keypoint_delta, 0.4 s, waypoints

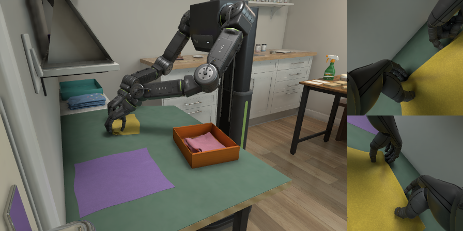R -298 419 1026, -8 99 -8, -71 -11 -70, 26, tips 13 13 105, 13 66 106, 5 36 63, -9 34 56, -18 32 50. L -264 420 898, -11 99 -3, 95 11 28, 38, tips 13 -15 105, 18 -66 105, 3 -66 105, -10 -66 102, -23 -67 92. Base. Camera 435, 0 37 93, 100 1 0

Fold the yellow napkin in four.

R507485501493499494508501503t500508499i500492499m500500499r500499500l500500500 L504486497505501500495500502t499502500i500500500m500500500r500500500l500500500 B500500500
